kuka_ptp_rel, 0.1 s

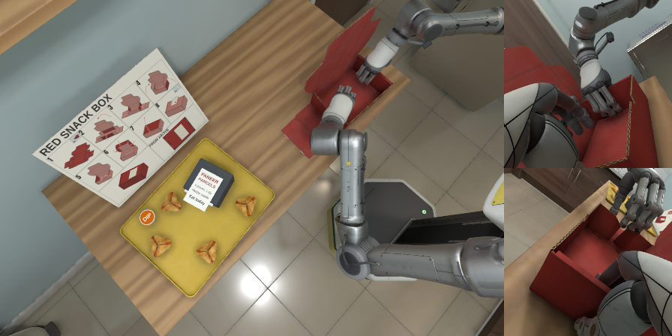R joints 38 47 -47 105 82 -63 -38, 568 -147 16, 0 1 -100, 4 100 1, 3, tips 17 41 132, 23 60 133, 7 61 133, -11 60 131. L joints 17 24 -21 117 65 -64 -29, 553 52 76, 14 -43 -89, -31 84 -45, 66, tips 12 -9 134, 25 -91 135, 6 -91 135, -11 -92 131. Torso joints 777. Base. Camera 460 568 939, 18 -18 -97, -71 -71 0

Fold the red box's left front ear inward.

R: GRIP(0.0)
L: PTP_REL {A1 1.93, A2 -0.79, A3 -1.68, A4 -0.85, A5 -1.01, A6 -2.35, A7 3.76}
L: GRIP(64.1)
